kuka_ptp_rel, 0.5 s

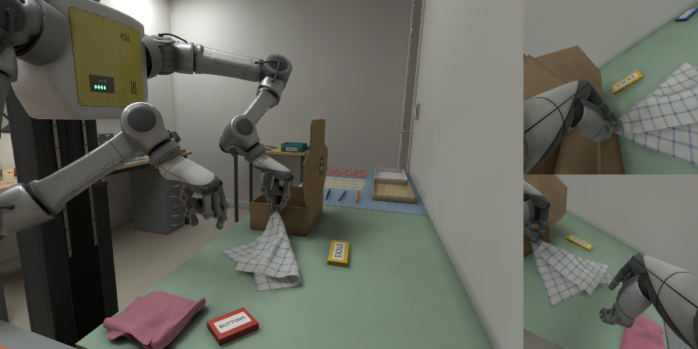R joints 4 20 -43 133 -5 -90 52, 454 -101 124, 0 17 -99, 100 0 0, 26, tips 14 21 134, 16 80 136, 7 47 80, -11 44 71. L joints 75 47 -120 124 17 -75 133, 530 144 93, 0 0 -100, -98 -18 0, 0, tips 17 -43 133, 18 -58 134, 7 -49 67, -11 -46 60. Torso joints 813. Base. Camera 782 -637 344, -35 92 -19, 93 36 0

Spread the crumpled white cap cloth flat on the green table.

R: PTP_REL {A1 0.05, A2 -0.06, A3 -0.07, A4 -0.01, A5 -0.07, A6 -0.09, A7 0.01}
R: GRIP(25.7)
L: PTP_REL {A1 -0.01, A2 0.07, A3 0.03, A4 -0.14, A5 -0.01, A6 0.19, A7 -0.08}
